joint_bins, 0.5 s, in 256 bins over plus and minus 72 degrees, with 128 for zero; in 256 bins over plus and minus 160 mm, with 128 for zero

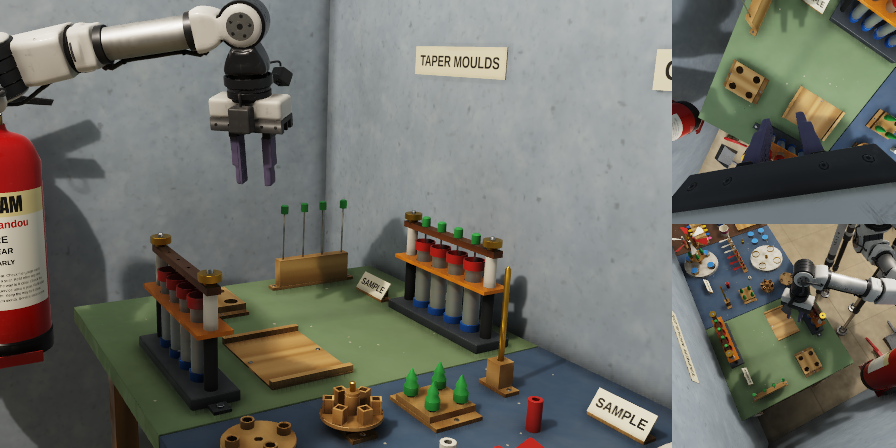R joints -44 105 75 106 81 97 104, 726 -87 1053, 18 4 -98, 20 -98 0, 34. Torso joints 615. Base. Camera -181 -710 1237, 86 46 -23, 48 -88 3

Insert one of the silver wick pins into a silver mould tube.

140 129 142 92 143 123 128 79 128 128 128 128
